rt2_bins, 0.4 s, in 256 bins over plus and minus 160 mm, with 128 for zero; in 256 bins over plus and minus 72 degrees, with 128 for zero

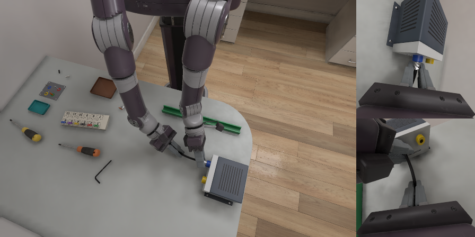R 554 34 35, 40 66 -64, 86 -51 1, 7. L 590 121 60, 72 24 -65, 69 -17 71, 17. Base. Camera 709 78 742, -40 -8 -91, -8 100 -5

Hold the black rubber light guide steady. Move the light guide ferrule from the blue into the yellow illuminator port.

0 126 121 128 128 128 128 243 126 120 128 128 128 128 255 128 128 128
